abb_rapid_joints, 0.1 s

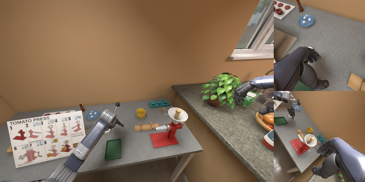R joints 80 100 -45 83 115 -102 -21, 404 -363 506, 0 0 -100, 76 65 0, 42, tips 15 18 124, 21 76 125, 4 75 126, -12 76 122, -28 78 109. L joints 38 37 -58 92 14 -90 99, 559 198 122, 24 -45 -86, -39 -85 34, 71, tips 15 -4 124, 21 -89 126, 4 -90 126, -13 -91 122, -28 -92 108. Torso joints 700. Base. Camera 122 8 722, 84 9 -54, 11 -99 0
T_ROB_R: MoveAbsJ [79.5,100.3,-44.5,82.7,115.0,-102.1,-20.7], vmax, fine, tool0;
T_ROB_R: g_MoveTo 42.3;
T_ROB_R: Set_thumb [15.1,18.1,124.5];
T_ROB_R: Set_index [20.7,75.6,125.3];
T_ROB_R: Set_middle [3.5,75.3,125.7];
T_ROB_R: Set_ring [-12.2,76.0,121.6];
T_ROB_R: Set_little [-28.0,77.7,109.3];
T_ROB_L: MoveAbsJ [38.4,37.0,-57.7,91.7,13.9,-90.1,99.5], vmax, fine, tool0;
T_ROB_L: g_MoveTo 70.6;
T_ROB_L: Set_thumb [15.1,-4.0,124.3];
T_ROB_L: Set_index [21.3,-89.3,125.5];
T_ROB_L: Set_middle [3.7,-89.9,125.6];
T_ROB_L: Set_ring [-12.7,-90.5,121.9];
T_ROB_L: Set_little [-27.9,-91.5,108.4];
Set_torso [700.0];
Set_base [0.0,0.0,0.0];

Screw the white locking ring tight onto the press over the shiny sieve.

T_ROB_R: MoveAbsJ [79.5,100.3,-44.5,82.6,115.1,-102.1,-20.7], vmax, fine, tool0;
T_ROB_R: g_MoveTo 42.2;
T_ROB_R: Set_thumb [15.2,17.8,124.4];
T_ROB_R: Set_index [20.7,76.3,125.3];
T_ROB_R: Set_middle [3.5,75.8,125.6];
T_ROB_R: Set_ring [-12.1,75.2,121.3];
T_ROB_R: Set_little [-27.9,77.9,109.3];
T_ROB_L: MoveAbsJ [36.3,40.9,-58.6,85.0,11.0,-93.7,98.3], vmax, fine, tool0;
T_ROB_L: g_MoveTo 70.7;
T_ROB_L: Set_index [21.3,-89.5,125.5];
T_ROB_L: Set_middle [3.7,-90.1,125.6];
T_ROB_L: Set_ring [-12.7,-90.3,121.5];
T_ROB_L: Set_little [-27.5,-91.4,108.9];
Set_base [0.0,-0.1,0.0];
